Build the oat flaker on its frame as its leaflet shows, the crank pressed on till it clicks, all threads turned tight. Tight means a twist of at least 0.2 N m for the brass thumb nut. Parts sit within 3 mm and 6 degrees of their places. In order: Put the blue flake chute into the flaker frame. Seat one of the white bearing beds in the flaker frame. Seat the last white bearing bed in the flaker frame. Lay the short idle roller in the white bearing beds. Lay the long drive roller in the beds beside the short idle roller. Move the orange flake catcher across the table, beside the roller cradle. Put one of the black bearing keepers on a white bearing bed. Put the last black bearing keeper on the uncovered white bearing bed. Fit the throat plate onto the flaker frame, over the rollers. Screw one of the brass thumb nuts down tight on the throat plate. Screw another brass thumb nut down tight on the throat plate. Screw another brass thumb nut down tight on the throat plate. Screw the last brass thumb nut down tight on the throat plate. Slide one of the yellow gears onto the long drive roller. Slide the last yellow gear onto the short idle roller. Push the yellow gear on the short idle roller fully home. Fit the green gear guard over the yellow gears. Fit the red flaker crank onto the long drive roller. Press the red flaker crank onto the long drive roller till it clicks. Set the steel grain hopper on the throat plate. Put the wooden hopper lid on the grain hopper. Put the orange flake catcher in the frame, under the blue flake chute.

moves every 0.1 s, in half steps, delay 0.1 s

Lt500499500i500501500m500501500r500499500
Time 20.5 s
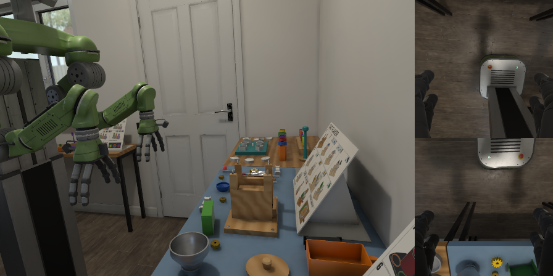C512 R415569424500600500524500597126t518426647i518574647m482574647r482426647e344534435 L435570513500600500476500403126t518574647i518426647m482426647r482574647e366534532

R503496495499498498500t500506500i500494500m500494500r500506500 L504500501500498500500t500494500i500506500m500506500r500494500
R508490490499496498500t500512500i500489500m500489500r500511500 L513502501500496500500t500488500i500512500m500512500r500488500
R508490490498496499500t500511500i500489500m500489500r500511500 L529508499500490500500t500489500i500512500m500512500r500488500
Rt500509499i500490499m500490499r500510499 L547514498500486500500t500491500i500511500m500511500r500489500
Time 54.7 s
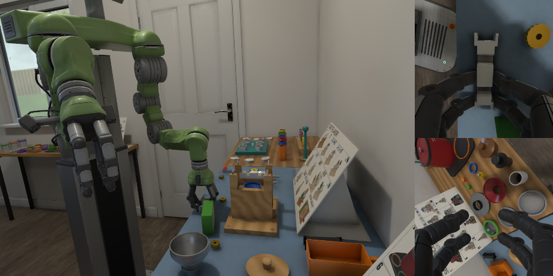C512 R454535346531581450458559569038t518473647i518527646m482527646r482473646e404533429 L488611469501600500598499478012t519515644i518486644m482483645r482518645e443550532

L497412519513494503500
L500396525521490501500
L506394521525484500500
L525402493517474493500
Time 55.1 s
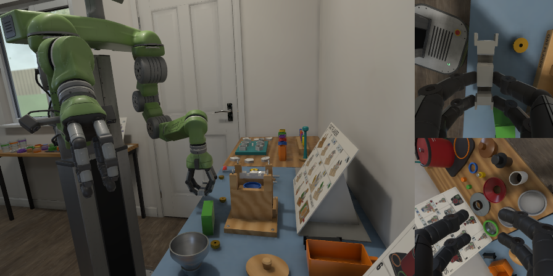C512 R454535346531581450458559569038t518473647i518527646m482527646r482473646e404533429 L488594473500600508598501482012t519515644i518486644m482483645r482518645e444543530

L548412461504464484500
L562422438494458479500
L567426426490456478500
L569428424488456476500
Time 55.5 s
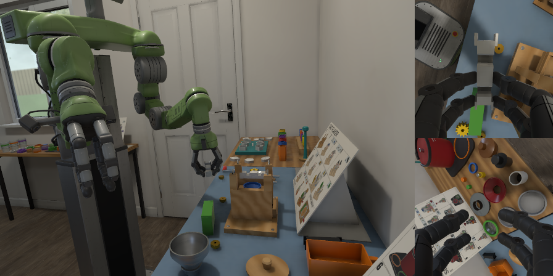C512 R454535346531581450458559569038t518473647i518527646m482527646r482473646e404533429 L496576466507599513600492505012t519515644i518486644m482483645r482518645e450533520

L569426424483456475500
Re500502500 L569426424481456476500e542470433
L567428424480456478500e543468435
L567436431479456483500e539470438
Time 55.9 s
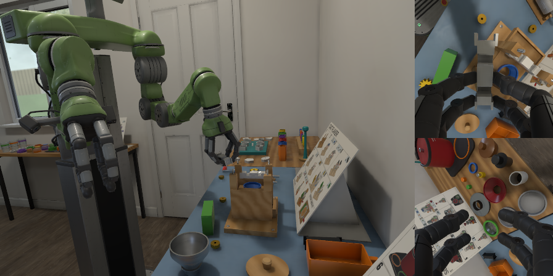C512 R454535346531581450458559569038t518473647i518527646m482527646r482473646e404533429 L511561450519598508590479538012t519515644i518486644m482483645r482518645e460528505

L563450440478454487500
L557470458478452495500
L548494477481450505500
L539524500483448515500
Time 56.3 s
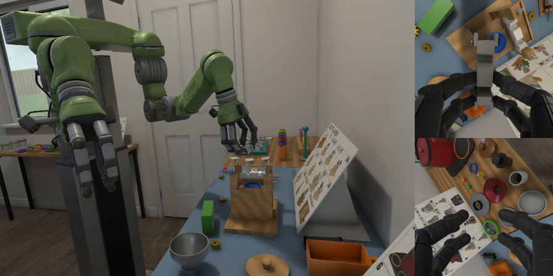C512 R454535346531581450458559569038t518473647i518527646m482527646r482473646e404534428 L525551437525597502571480568012t519515644i518486644m482483645r482518645e469522493

L533546516488446524500
L527560526491446529500e545510507
L524562527493450529500e538508511
L514554521495466520500
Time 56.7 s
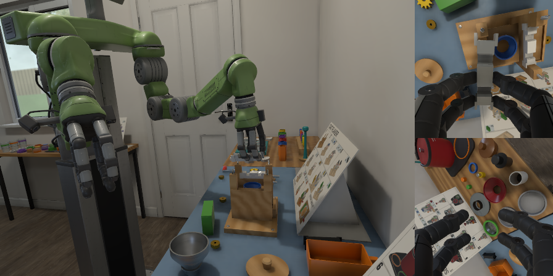C512 R454535346531581450458559569038t518473647i518527646m482527646r482473646e404534428 L532559438509600501541495591012t519515644i518486644m482483645r482518645e478523492

L505540511498484509500
L499520504
hold
hold
